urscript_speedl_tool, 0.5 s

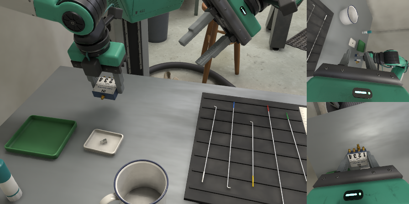R -116 366 516, 6 97 22, 96 0 -27, 54. L 74 241 452, -73 57 -37, -63 -77 7, 45. Camera 447, -1 63 78, 100 2 0

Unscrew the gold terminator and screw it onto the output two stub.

speedl(in_tool([0.020, -0.031, 0.058, 0.10, -0.29, -0.62]), a=5) # right
rq_move(153) # right
speedl(in_tool([0.000, -0.001, 0.000, 0.00, 0.01, -0.01]), a=5) # left
rq_move(152) # left
